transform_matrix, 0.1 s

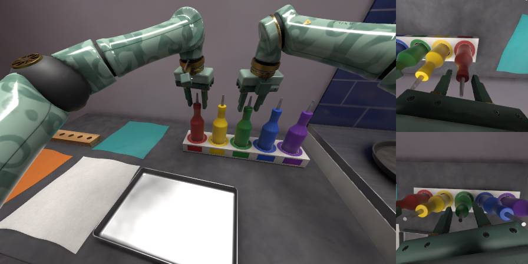R 672 -69 1048, 24 7 -97, 26 -97 0, 46. L 664 108 1050, 25 -5 -97, 21 98 0, 46. Base. Camera 226 17 1234, 81 16 -57, 20 -98 0
right matrix: 0.935 0.261 0.239 0.672 0.252 -0.965 0.066 -0.069 0.248 -0.001 -0.969 1.048; gripper: 0.046
left matrix: -0.945 0.207 0.253 0.664 0.201 0.978 -0.049 0.108 -0.258 0.004 -0.966 1.050; gripper: 0.046
base: 0.000 0.000 0.000

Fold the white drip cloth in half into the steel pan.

right matrix: 0.935 0.261 0.240 0.662 0.252 -0.965 0.066 -0.072 0.249 -0.001 -0.968 1.049
left matrix: -0.945 0.207 0.254 0.654 0.201 0.978 -0.050 0.110 -0.259 0.004 -0.966 1.052
